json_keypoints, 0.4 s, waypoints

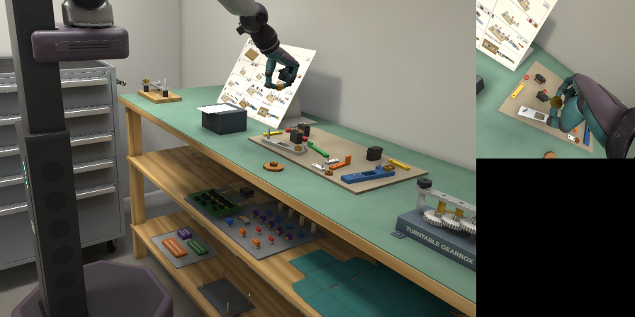R 513 -312 1029, 0 0 -100, 100 -4 0, 13, tips 17 27 107, 17 65 108, 7 45 63, -10 42 56, -22 41 51. Base. Camera -313 -1316 1301, 53 77 -36, 83 -55 4
{"arm": {"points": [512.9, -311.4, 1148.6, 496.5, -311.2, 1028.6, 529.3, -312.4, 1028.6], "thumb": [17.2, 27.0, 106.9], "index": [17.5, 64.8, 107.9], "middle": [6.5, 44.8, 62.7], "ring": [-9.9, 42.0, 56.2], "little": [-21.6, 41.4, 51.2]}, "base": [0.0, 0.0, 0.000]}

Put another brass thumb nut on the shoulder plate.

{"arm": {"points": [508.2, -135.6, 1148.9, 499.3, -140.7, 1029.0, 516.7, -130.9, 1028.9], "thumb": [17.6, 33.7, 104.0], "index": [18.9, 56.8, 105.2], "middle": [6.6, 44.8, 62.7], "ring": [-10.0, 41.9, 56.3], "little": [-20.9, 40.5, 51.8]}, "base": [0.0, -0.2, 0.000]}
